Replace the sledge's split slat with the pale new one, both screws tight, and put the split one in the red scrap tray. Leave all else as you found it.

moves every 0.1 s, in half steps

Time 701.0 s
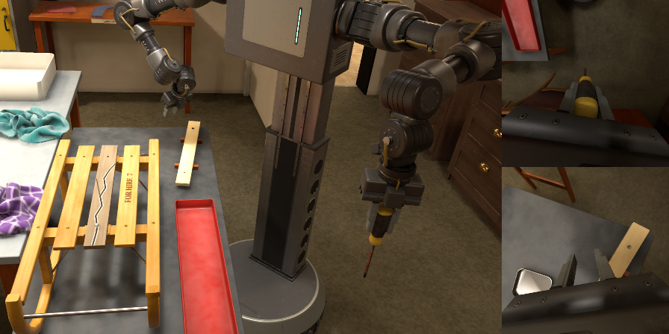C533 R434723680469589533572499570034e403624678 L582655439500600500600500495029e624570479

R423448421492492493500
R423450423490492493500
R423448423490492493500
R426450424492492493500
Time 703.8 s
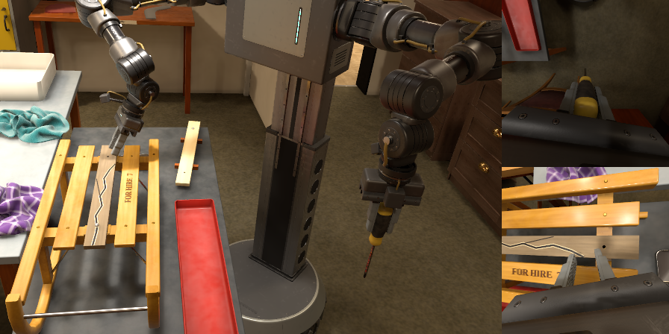C533 R414696555461588473456508590034e396600600 L582655439500600500600500495029e624570479

R512490376496458506500
R512488376496458506500
R510488377496456506500
R511488379496456506500
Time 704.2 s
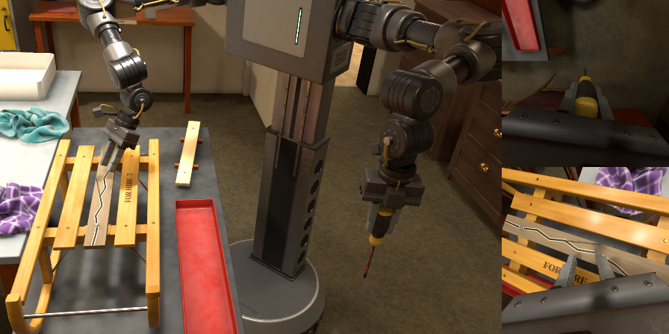C533 R416694529467586461431507572034e400600593 L583655439500600500600500495029e624570479

R512488381496456506500e526492455
R513488378496456506500e532490448
R512488376496456506500e537494446
R513490378496458506500e540498447
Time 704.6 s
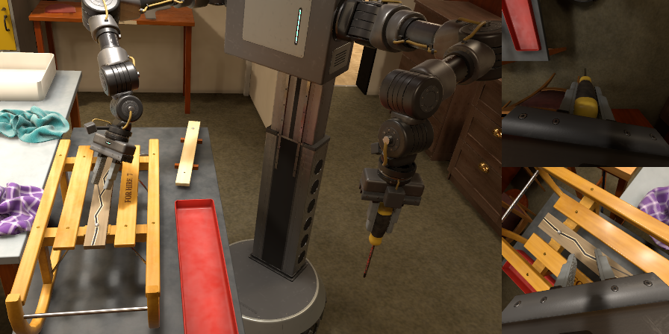C533 R419692504477584451412504547034e406598582 L582655439500600500600500495029e624570479

R513490389496462506500e542500448
R512492405496466506500
R507492429497474503500
R505496454497482503500
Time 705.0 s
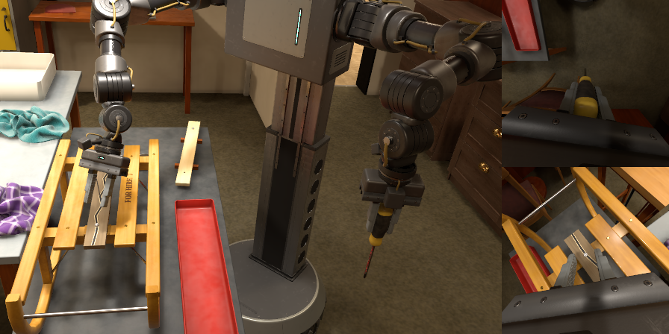C533 R422690483487582445403501525034e415598572 L583655439500600500600500495029e624570479

R501500478498490501500
hold
R498500501
hold
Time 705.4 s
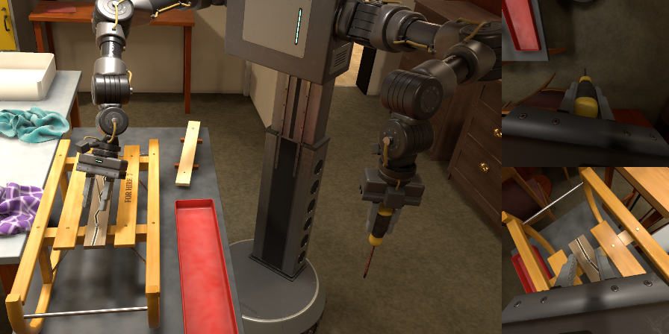C533 R422690481489582444402501520034e417599571 L582655439500600500600500495029e624570479

hold
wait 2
R499506503500500500490
R499514503
R499528503
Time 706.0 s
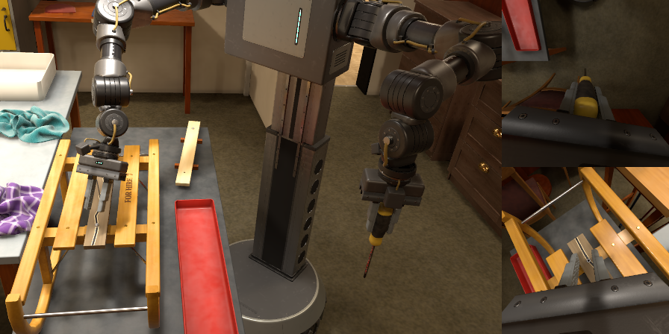C533 R422692481489582444402501520024e417600571 L582655439500600500600500495029e624570479

R500536500
R501542502501498502500
R501542502
R501536502
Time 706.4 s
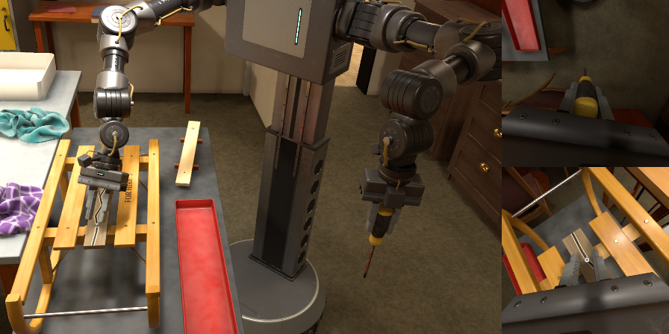C533 R422701481489582444402500520024e419606570 L582655439500600500600500495029e624570479

R501526502
R501518502
R500510500
hold
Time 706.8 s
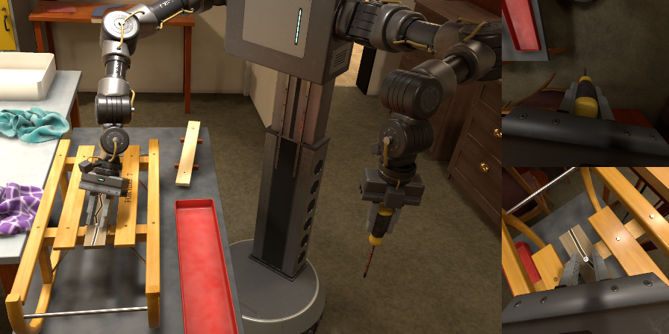C533 R422704481489582444402500520024e421609570 L582655439500600500600500495029e624570479

R500500500
R500500500500500500476
hold
hold
hold
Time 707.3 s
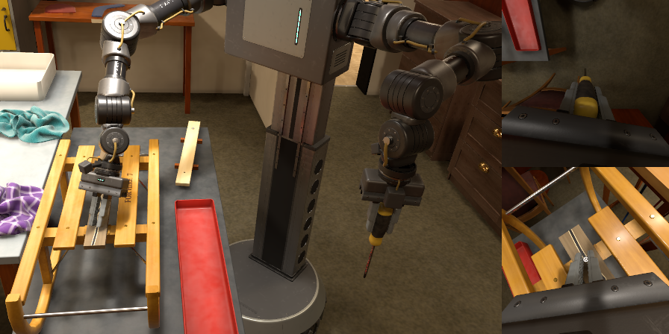C533 R422704481489582444402500520010e421610570 L582655439500600500600500495029e624570479

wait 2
R501496502
R501490502
R501482502
R500474500
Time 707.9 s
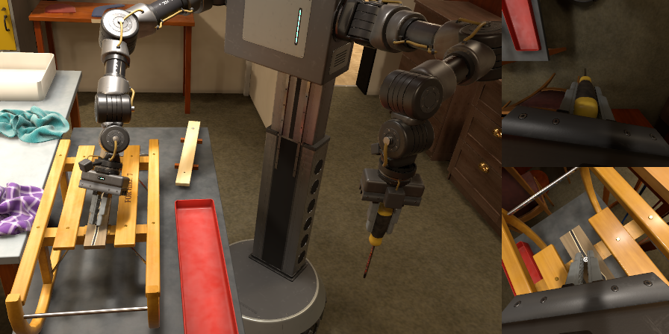C533 R422702481489582444402500520009e420608570 L582655439500600500600500495029e624570479

R501468502
R502466505
R510468517
R523474536
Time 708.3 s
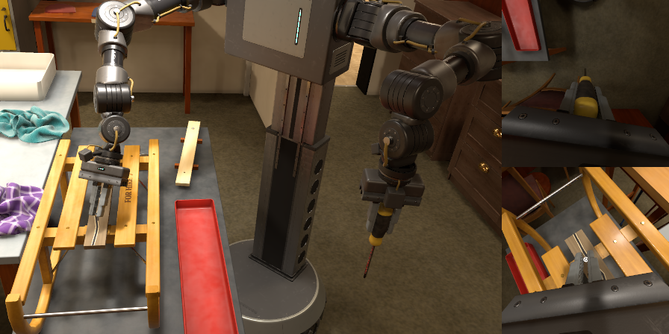C533 R423695482489582444402500520009e417603571 L582655439500600500600500495029e624570479

R540482559500498500500e467470528
R552488577e465474534
R562492593e467484535
R569494600500498500500e470494536
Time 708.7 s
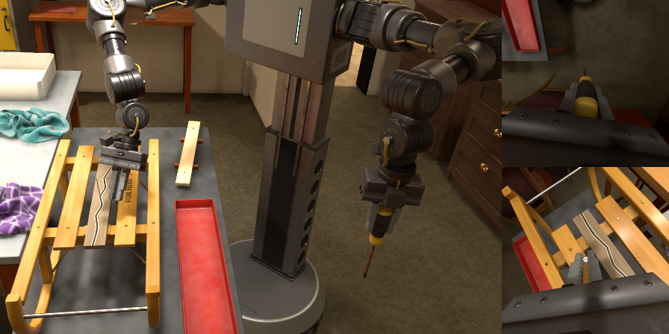C533 R433692497489582443402500519009e410598578 L582655439500600500600500495029e624570479

R569496600e476496529
R570498602e483500521
R569498600502498499500e491504513
R569498600e496510506
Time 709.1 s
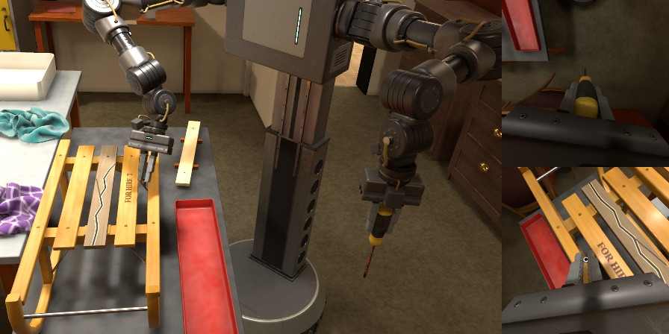C533 R447691518490582443402500518009e406598583 L582655439500600500600500495029e624570479

R569498600502498499500e505514496
R568500601500498500500e515518484
R557510602500498500500e519526483
R544520598e513548494
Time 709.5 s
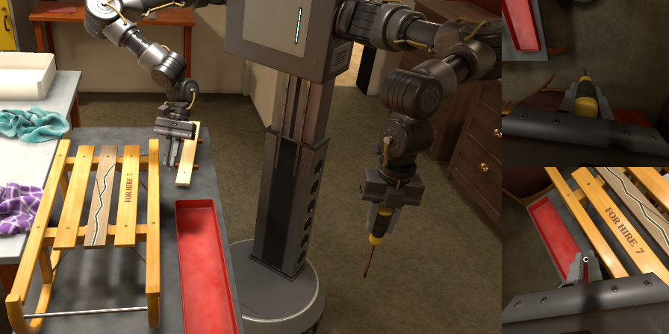C533 R460691539491582443401500516009e408601581 L582655439500600500600500495029e624570479

R524524577e499562522
R509524555500498500500e485560550
R502524543e473556571
R504524542e467566598
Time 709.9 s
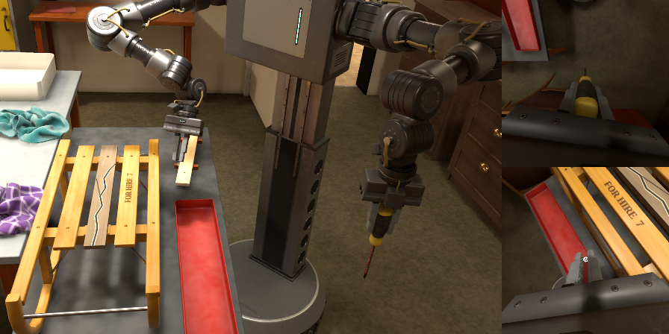C533 R463696552491582443401500515009e405613590 L582655439500600500600500495029e624570479

R507520541e466584638
R509516533499498498500e477596664
R502512530e496598671
R497508523e518590656
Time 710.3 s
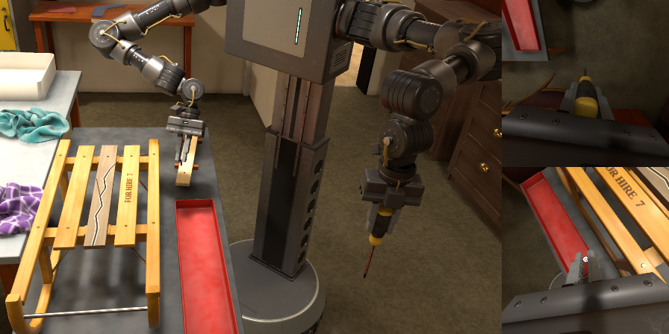C533 R464701561492582444401500515009e401632619 L582655439500600500600500495029e624570479

R494508520e533580632
R491510519e539564605
R491512519e538550579
R492516521499500503500e532538562
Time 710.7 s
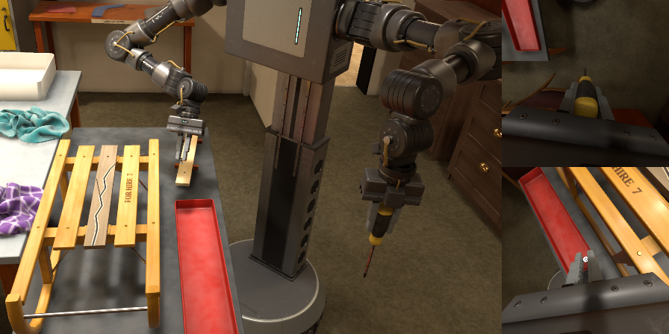C533 R464704566492582444401501514009e407645641 L583655439500600500600500495029e624570479

R492522532e532532560
R493540562498500501500e534526581
R492556589498498501500
R492564604
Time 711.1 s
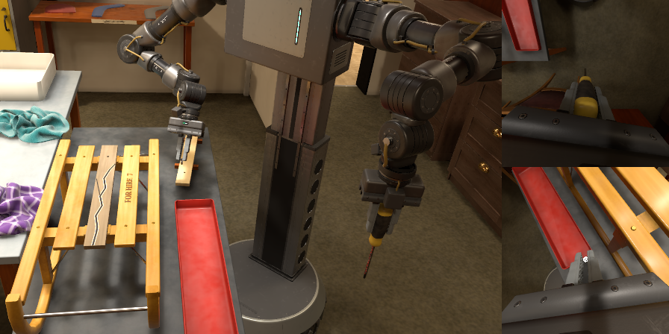C533 R462711578492582444401500514009e412649657 L582655439500600500600500495029e624570479

R495566605
R497566605
R494564604500498500500
R494564604
